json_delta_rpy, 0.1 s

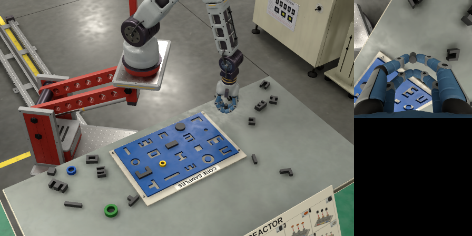R 664 -161 65, 0 1 -100, 100 -8 0, 10, tips 19 -13 146, 18 13 146, -18 5 143, -18 -6 143. Base. Camera 644 -1684 1443, -9 72 -69, 99 13 1

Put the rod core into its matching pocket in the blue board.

{"arm": {"position": {"x": -14.1, "y": -22.4, "z": -0.4}, "grip": 0.00}}
